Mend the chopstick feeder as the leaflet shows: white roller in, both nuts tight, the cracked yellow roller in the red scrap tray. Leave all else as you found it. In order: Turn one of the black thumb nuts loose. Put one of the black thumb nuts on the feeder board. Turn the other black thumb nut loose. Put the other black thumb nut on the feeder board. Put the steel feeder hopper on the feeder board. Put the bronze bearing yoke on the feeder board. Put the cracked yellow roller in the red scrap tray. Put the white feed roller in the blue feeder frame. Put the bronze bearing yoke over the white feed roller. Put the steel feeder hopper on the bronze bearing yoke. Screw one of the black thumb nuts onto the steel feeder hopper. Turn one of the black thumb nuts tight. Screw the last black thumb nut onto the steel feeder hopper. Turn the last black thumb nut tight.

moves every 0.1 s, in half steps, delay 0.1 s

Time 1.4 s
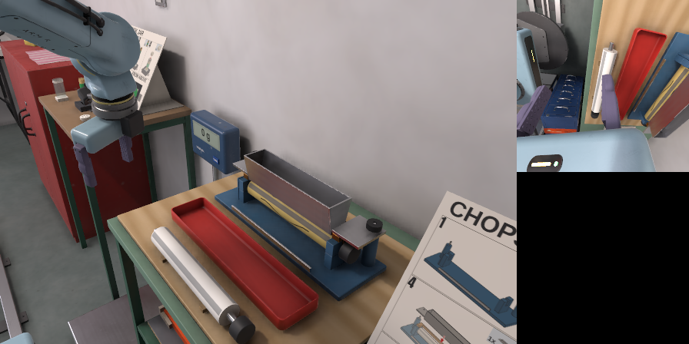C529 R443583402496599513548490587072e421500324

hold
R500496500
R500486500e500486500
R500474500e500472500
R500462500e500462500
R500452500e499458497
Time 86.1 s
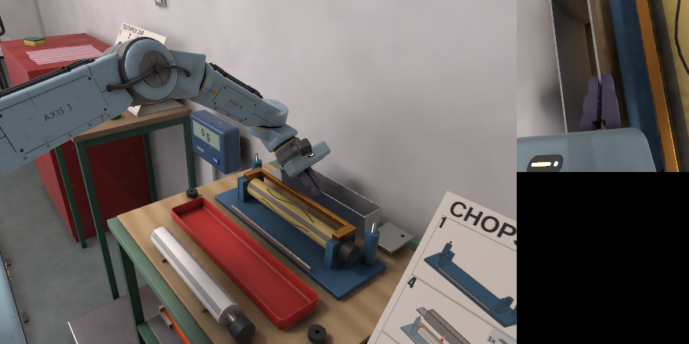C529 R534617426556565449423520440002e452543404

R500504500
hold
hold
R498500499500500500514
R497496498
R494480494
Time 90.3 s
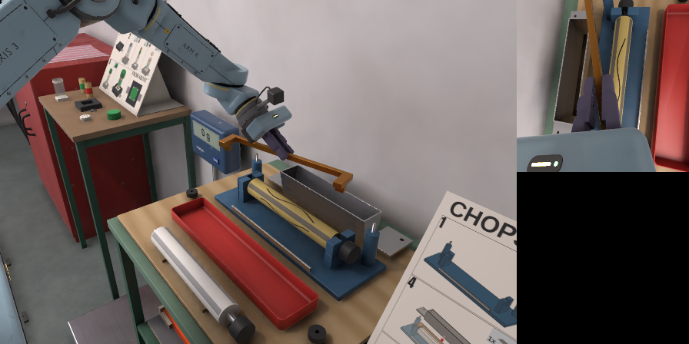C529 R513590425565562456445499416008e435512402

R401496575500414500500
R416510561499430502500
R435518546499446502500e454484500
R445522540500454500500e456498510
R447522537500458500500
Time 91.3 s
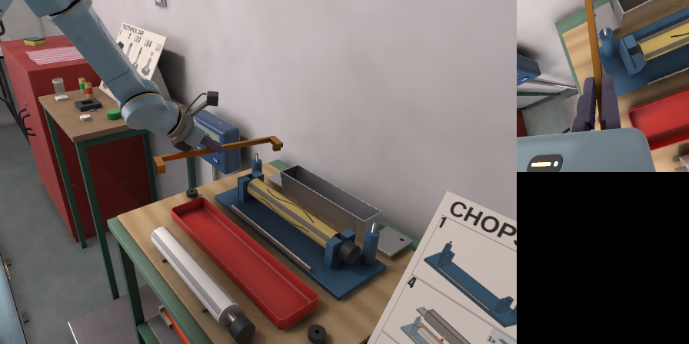C529 R479601450570563533544498410008e412499401

R459582528502468501500e547550522
R474578518500480500500e535554527
R490556506500492500500e522544522
R499528502
R500508500
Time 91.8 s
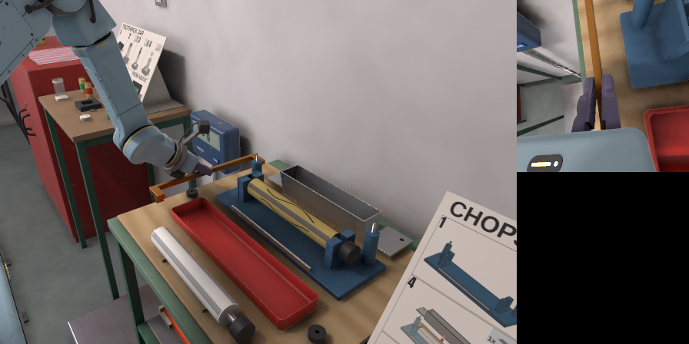C529 R472619455562563547561499421008e422510406

R500498500501500498500
hold
hold
R500516500
R500534500501500498500
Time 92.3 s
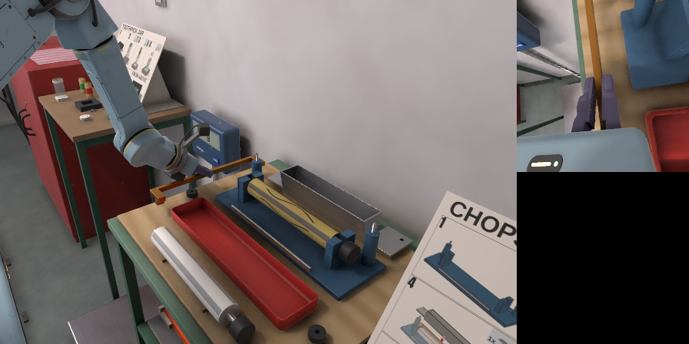C529 R472620455562563547561499421008e422511406

R500536500
R498526499
R498512499
hold
hold
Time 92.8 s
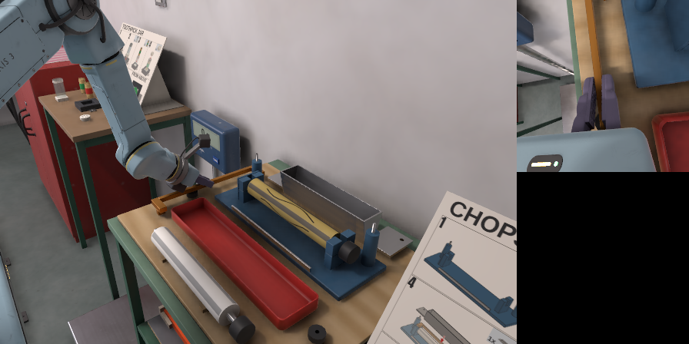C529 R472627455562563547561499421008e424517409

R501502498501498498540
R502496497501498498540
R503476495500500500540
R507454492502506501539
R525448468508528507500
R545452440515550515500
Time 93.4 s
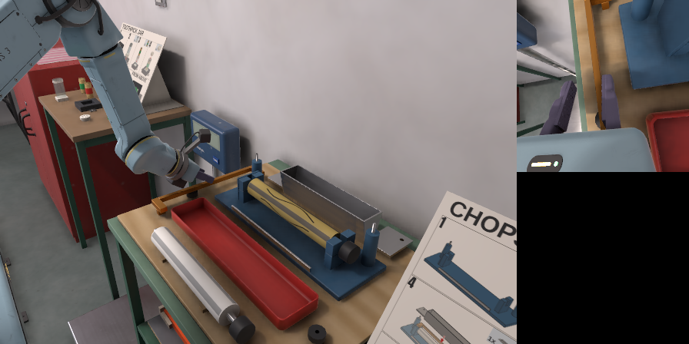C529 R473622454563562547560500420043e424513407

R560462421522566519500
R568472412528576520500
R568484407531580515500e531482474
R569488406534582510500e533492477
R569492410534582505500
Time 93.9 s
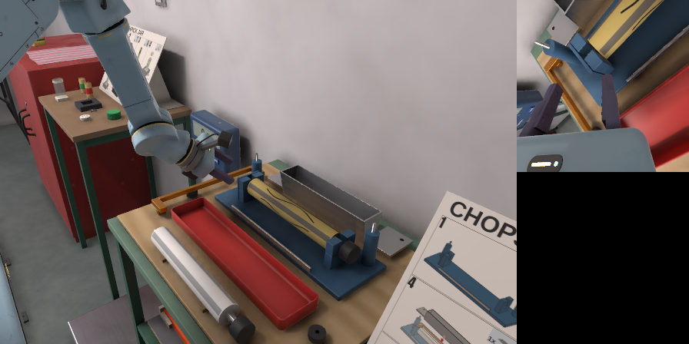C529 R488612434573565518502525403055e430503398

R571496409534582501500
R566502415531578494500
R560506426526570490500
R547512448519550490500
R534514471510530494500
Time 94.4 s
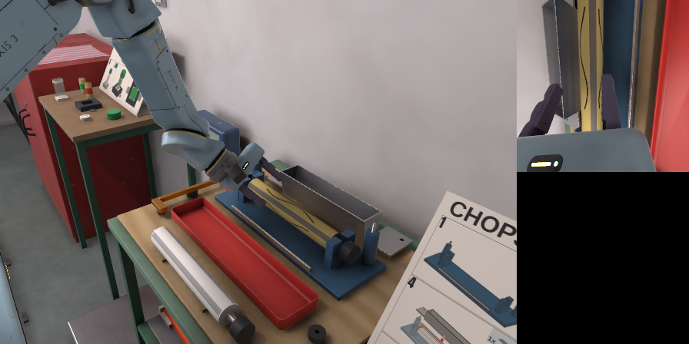C529 R506612410575564483441552438055e442505393

R518508489505514496500
R505504498501504498500
R499500502
hold
R502502501
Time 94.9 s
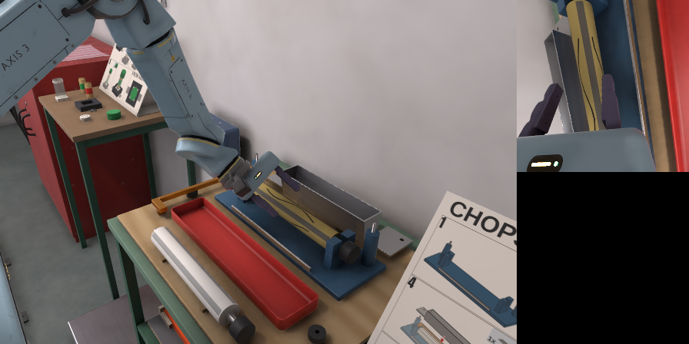C529 R511614407574563475435557450055e445509393

R510520510
R522540519
R525542521
R522530517
R513516510500498500500
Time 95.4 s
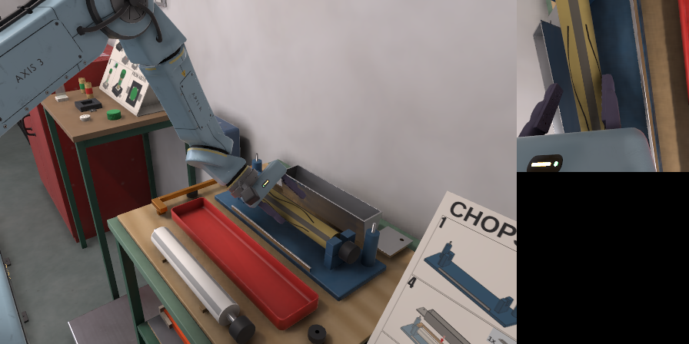C529 R515621410574562475435557449055e448515396

hold
R500500500
hold
R500500500500500500460
R500500500500500500460
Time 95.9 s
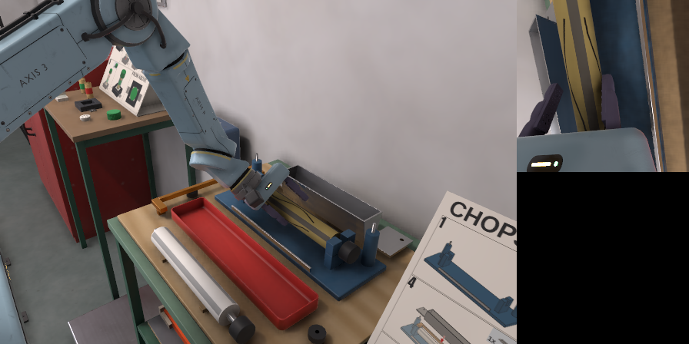C529 R516622411574562476436557449055e449518397

R500500500500500500460
R500500500500500500460
R500500500500500500490
R500500500500500500490
R500498500500500500490
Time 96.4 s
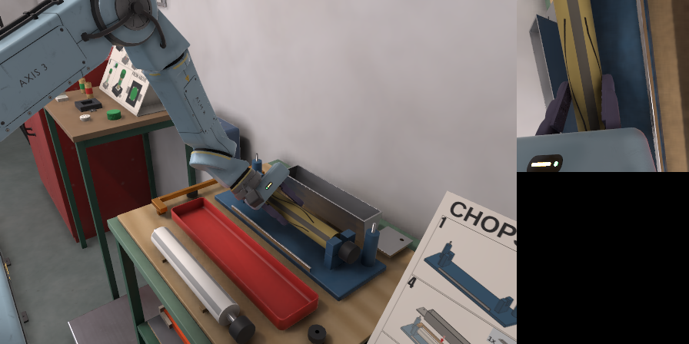C529 R516622411574562476436557449039e449518397

R500482500
R500464500
R500450500
R498448499
R497442498
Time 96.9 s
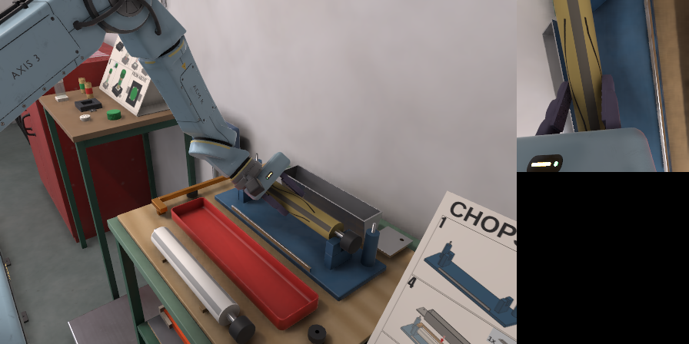C529 R516615411574563476435557449039e448513395

R490442494497500501500
R461458476490502510500
R427478455485502519500
R409502442483500522500
R406526438481500526500
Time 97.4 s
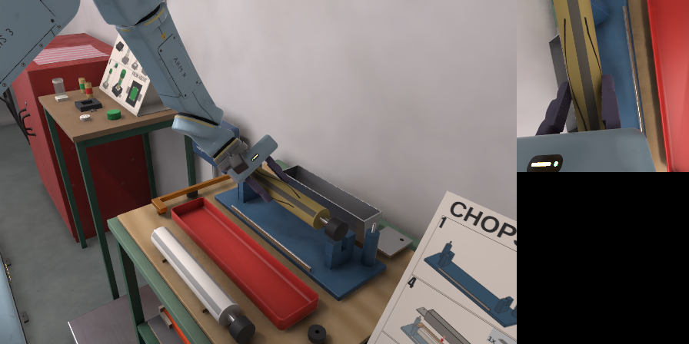C529 R505605404568567470430546445039e443501389

R412546444482500524500e504500497
R424554451484500521500e508514507
R448552466489502515500
R473544483493502508500
R488526493
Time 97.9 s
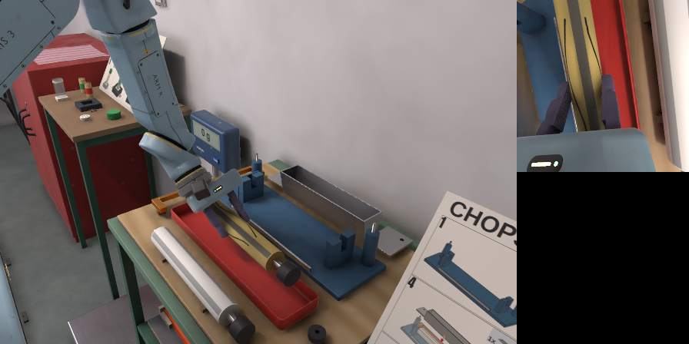C529 R486617392554574460423524441039e442501389

hold
hold
hold
R501516503
R501532503501498498500
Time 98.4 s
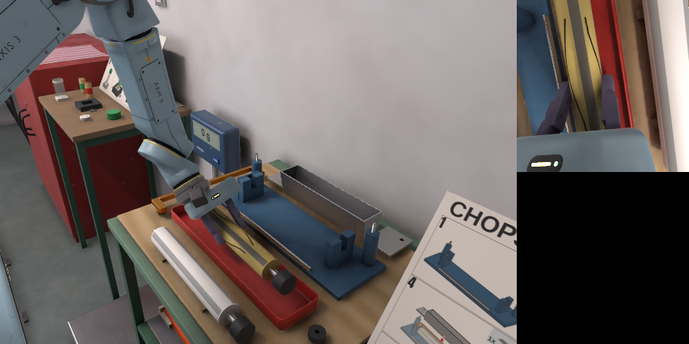C529 R486620391554574460423523441039e443503390

R499536502
R498524499
R500512500
hold
hold
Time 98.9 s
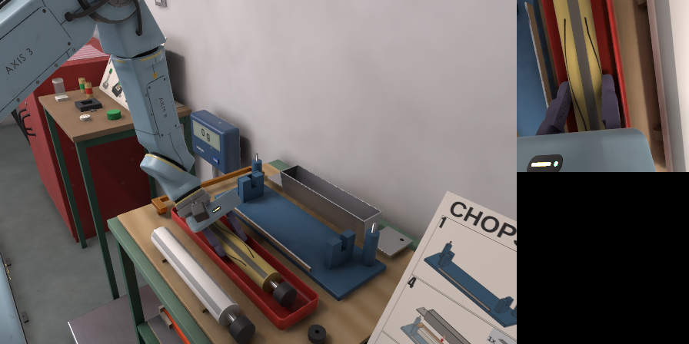C529 R486627391554574460424524440039e445509394

R498498499500500500500
R498500499500500500510
R498500499500500500506
R497496498
R493480496
R489458491
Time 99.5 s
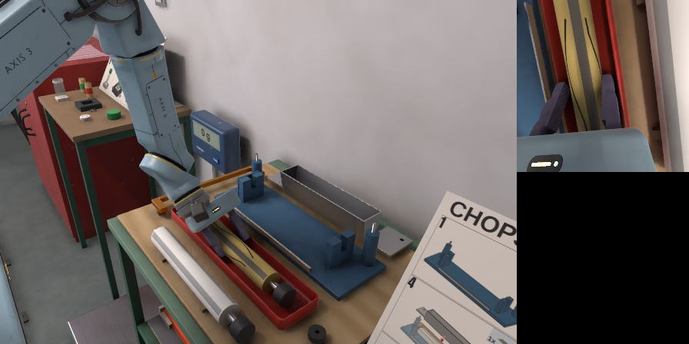C529 R485627391554574460424523440045e445509394

R478440481
R468432471
R450442454
R437458440
R437474437
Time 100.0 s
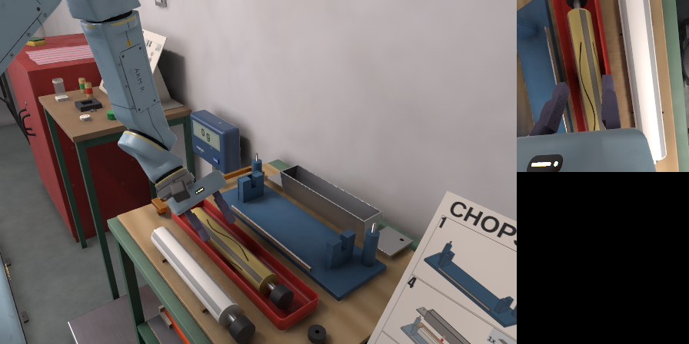C529 R478612384554574461424524440045e438495386

R443486443500502500500
R457502458
R477512476
R490512490
hold
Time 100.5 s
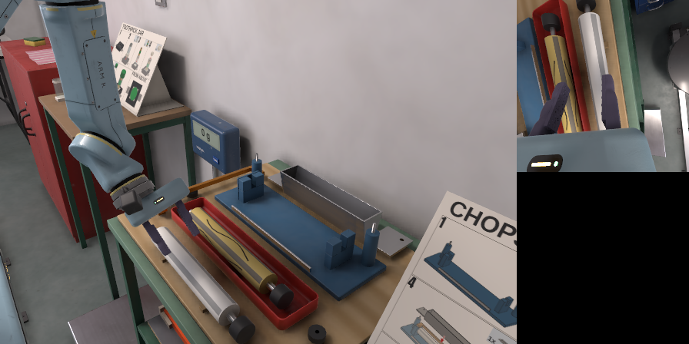C529 R465609372554574461423524441045e432490384

hold
hold
hold
R503518502498500499510
R507536504
R509542508
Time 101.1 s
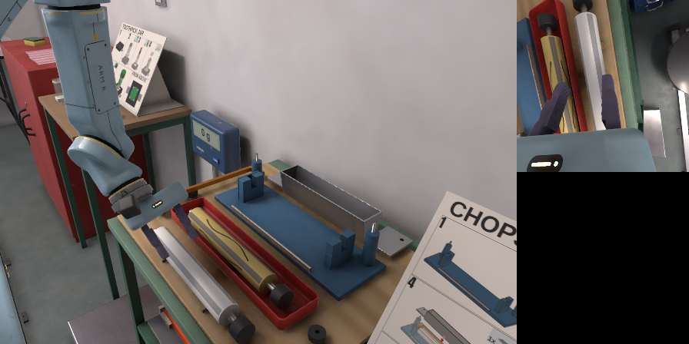C529 R465611371554574460423524440047e433492386

R509542508e526540524
R508542507
R509542508
R511540509
R511536509
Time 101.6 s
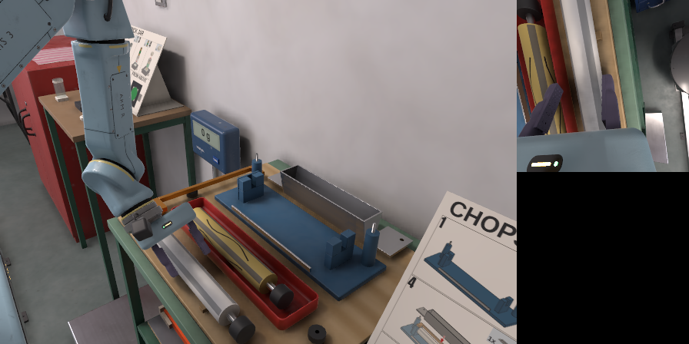C529 R467623373554574460423524440055e439503393

R506520506
hold
R500500500
hold
R500500500500500500460
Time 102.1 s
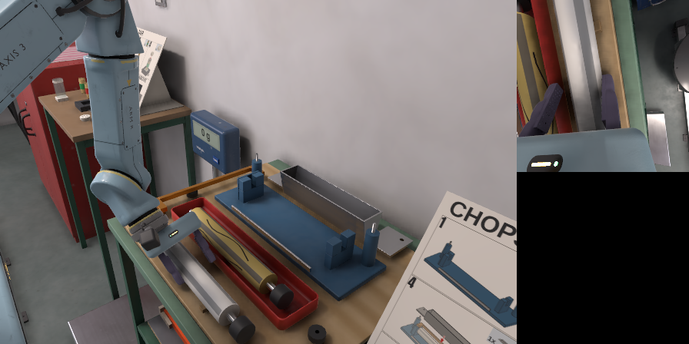C529 R469628375554574460423524440055e441508396

R500500500500500500460
R500500500500500500460
R500500500500500500460
R500500500500500500490
R500500500500500500490
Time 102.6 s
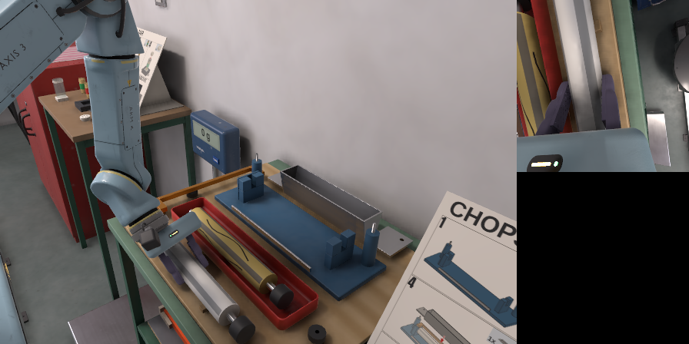C529 R469628375554574460423524440039e441508396

R500496500500500500490
R502474501
R507446504
R522422517503502495500
R541408532505500491500
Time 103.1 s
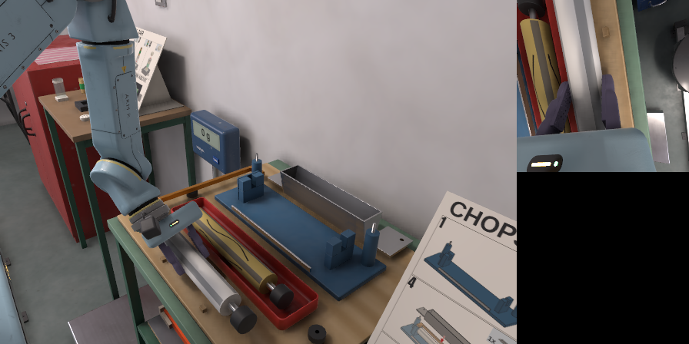C529 R470621375554574460423524440039e439503392

R559412547509500489500
R571422553511500485500
R580434561511500485500
R585444566512500484500
R590458569512500482500
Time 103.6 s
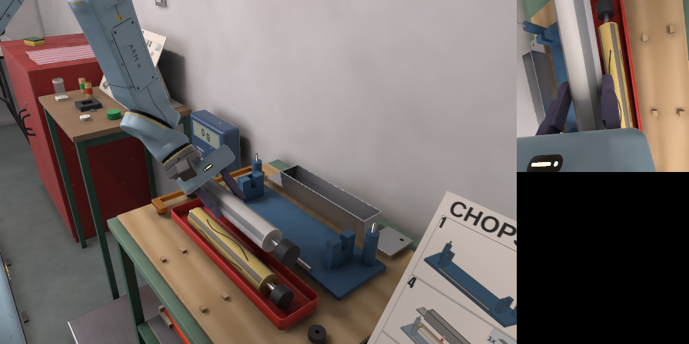C529 R488600389562571466426537443039e435489382

R593474571512500482500
R593498571512500482500
R586524567512500484500
R566556553510498487500
R544576536508498491500
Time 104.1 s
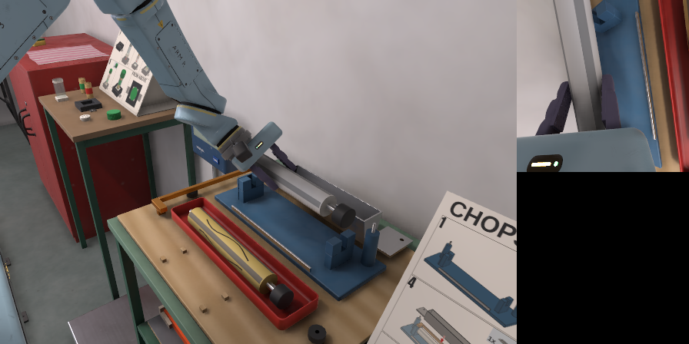C529 R512600407572564472433553448039e441497386

R520572518e528566532
R506554506502500497500
R500530500
hold
hold
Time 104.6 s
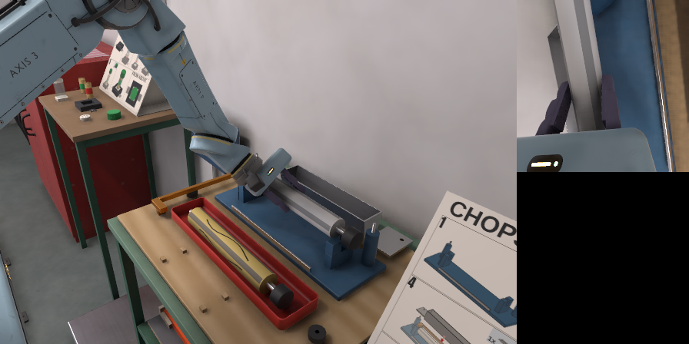C529 R517614411574562475435556449039e448512394

hold
R497500501
R497502501501498498500
R499506502
R500512500
R500514500
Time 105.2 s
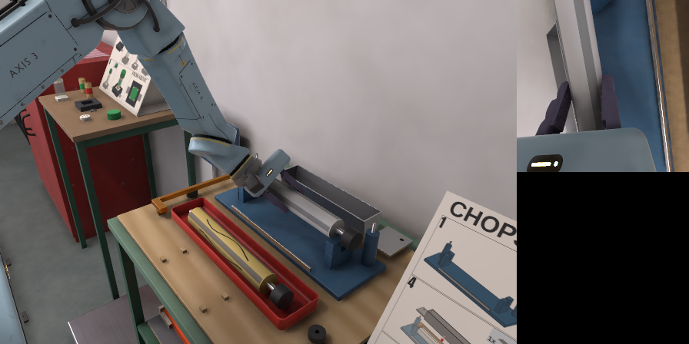C529 R516615411574562476436557449039e448512394

R498516499
R500516500
R500518500
R499518502
R497516501
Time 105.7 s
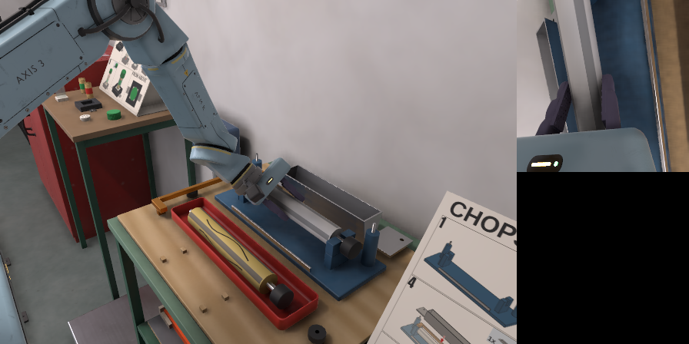C529 R517620411574562475435557449039e449516396

R500508500
R500502500
hold
hold
R498502499499500502511
